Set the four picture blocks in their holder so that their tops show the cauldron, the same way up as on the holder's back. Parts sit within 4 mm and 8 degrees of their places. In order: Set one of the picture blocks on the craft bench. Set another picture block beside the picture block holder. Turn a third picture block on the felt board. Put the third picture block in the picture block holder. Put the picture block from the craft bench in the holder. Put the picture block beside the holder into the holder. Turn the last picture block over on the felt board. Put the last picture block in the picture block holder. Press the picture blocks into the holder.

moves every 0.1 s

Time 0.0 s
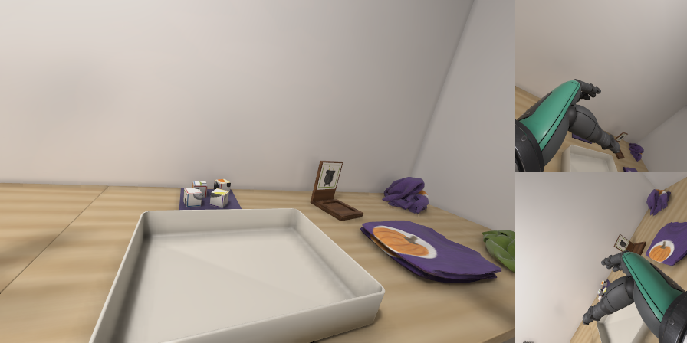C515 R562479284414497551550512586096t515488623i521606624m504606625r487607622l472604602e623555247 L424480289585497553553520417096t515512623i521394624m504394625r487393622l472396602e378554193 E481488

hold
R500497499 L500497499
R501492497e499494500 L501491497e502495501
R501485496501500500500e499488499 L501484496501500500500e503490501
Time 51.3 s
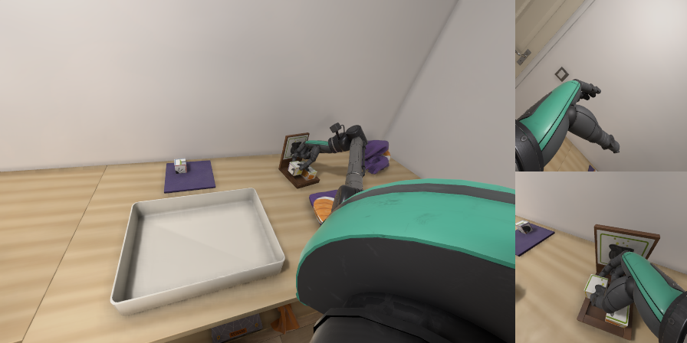C536 R551604407448582474455500590022t515522624i515572625m506545563r489543556l478542551e562574321 L372485268545497589588520457096t515512623i521394624m504394625r487393622l472396602e395561168 E452531

R500500500501500499500
hold
hold
R501500503501500499500
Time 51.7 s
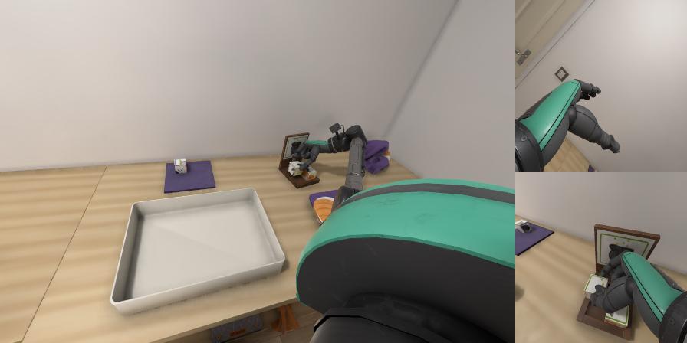C536 R551604407449582475456500590022t515522624i515572625m506545563r489543556l478542551e561574321 L372485268545497589588520457096t515512623i521394624m504394625r487393622l472396602e395561168 E452531

R502501506502499498500t500513498
R503501508503499497500
R503501508503499496500
R502502505
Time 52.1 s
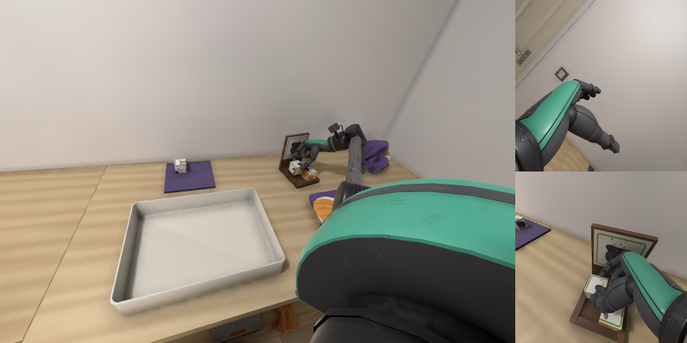C536 R553605410452585477454499589022t515522624i515572625m506545563r489543556l478542551e562571323 L372485268545497589588520457096t515512623i521394624m504394625r487393622l472396602e395561168 E452531

R501504502
R501505500
R500506500500500501500
R500506502498500504500
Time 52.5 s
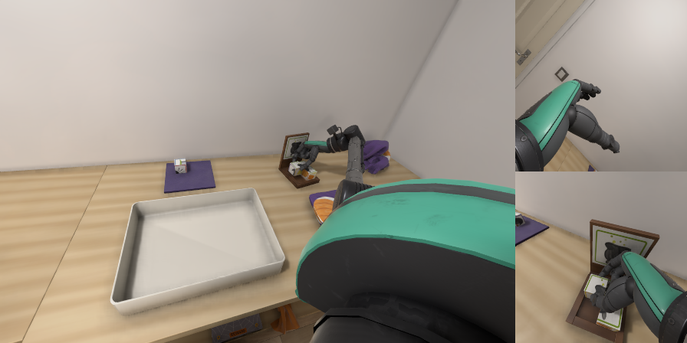C536 R553607410453585477454499589022t515522624i515572625m506545563r489543556l478542551e562571323 L372485268545497589588520457096t515512623i521394624m504394625r487393622l472396602e395561168 E452531

R499506503497500506500t501510498i502491498
R500504502t500503500i500497500
R500503500499500502500t500499500i500501500
R500501500t500499500
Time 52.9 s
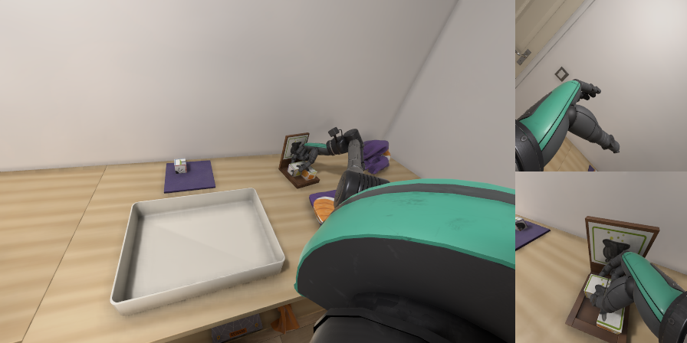C536 R552609411448581474454499589023t515521625i515573625m506545563r489543556l478542551e562566325 L372485268545497589588520457096t515512623i521394624m504394625r487393622l472396602e395561168 E452531

Rt500498500i500501500
Rt500497500i500502500
Rt500497500i500503500
Rt500497500m500500501
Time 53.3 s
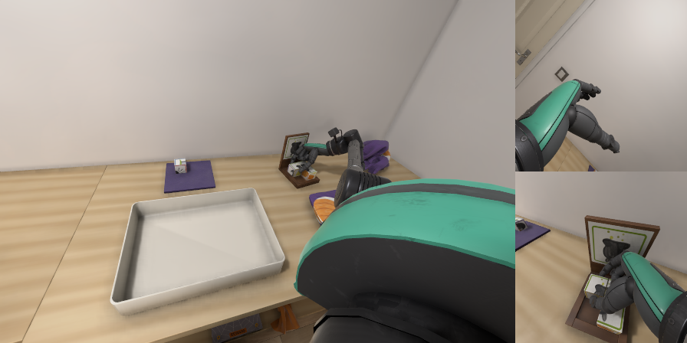C536 R552609411448581474454499589028t515518625i515576625m506545563r489543556l478542551e562565325 L372485268545497589588520457096t515512623i521394624m504394625r487393622l472396602e395561168 E452531

R500498499i500501500m500499505r500499502l500499501
R500494499t500499500m500499506r500498506l501498505
R500487500m500500506r500498504l500498504
R500480500m500500506r500498506l501499506
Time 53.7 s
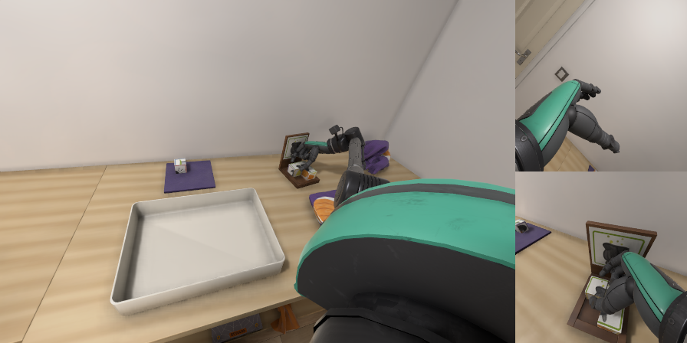C536 R552605411448581474454499589029t515517625i515577625m506544569r490541560l478540555e562566325 L372485268545497589588520457096t515512623i521394624m504394625r487393622l472396602e395561168 E452531

R500471498m500499505r500499505
R501462496m500499504l501500504
R503455492t500498500i500503500
R506450487r500500501
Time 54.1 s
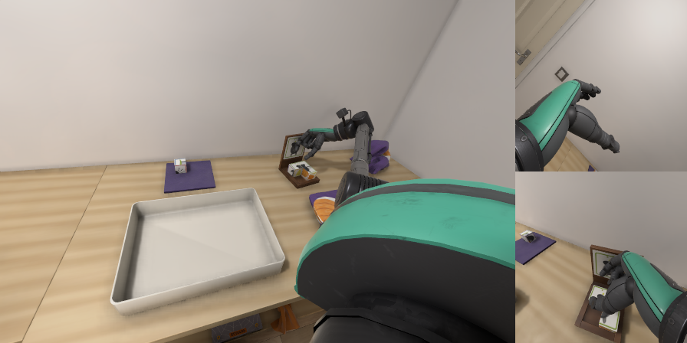C536 R553592410448582475454499589029t515516625i515577625m506543574r490540565l479539559e563567325 L372485268545497589588520457096t515512623i521394624m504394625r487393622l472396602e395561168 E452531

R503451483r500500501
R497455481500500500500
R484467483e489510499
R469481488499501500500
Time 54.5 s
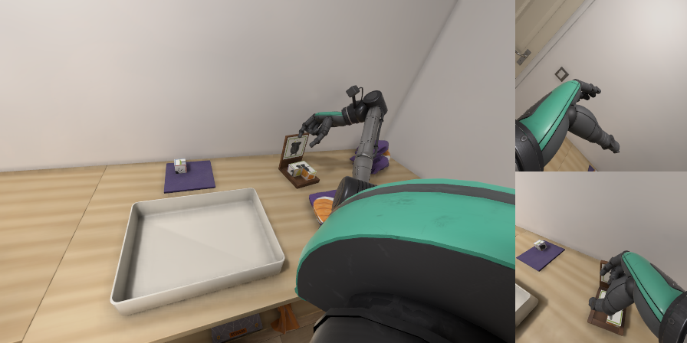C536 R550574403448582475455498589032t514515625i515579625m506543574r490540566l479539560e562570324 L373485268545497589588520457096t515512623i521394624m504394625r487393622l472396602e395561168 E452531

R453495493
R442507497499502500500
R435514499500502501500
R433517500500502501500
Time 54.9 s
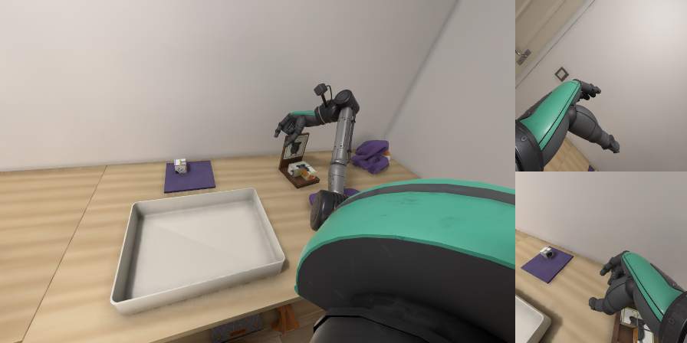C536 R526577401448582476457499591032t514515625i515579625m506543574r490540566l479539560e551578322 L373485268545497589588520457096t515512623i521394624m504394625r487393622l472396602e395561168 E452531

R432516500500502501500
R433516500500502500500
R432516500500502500500
R433517500500502500500
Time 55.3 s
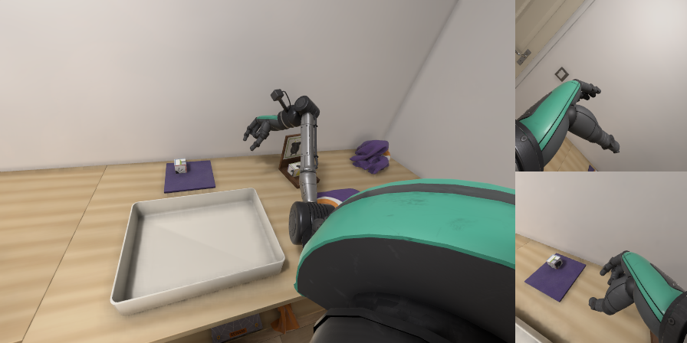C536 R499584402447582477460500592032t514515625i515579625m506543574r490540566l479539560e539584319 L373485268545497589588520457096t515512623i521394624m504394625r487393622l472396602e395561168 E452531

R433517500500503500500
R433516500
R432517500500502501500
R433517501500503501500
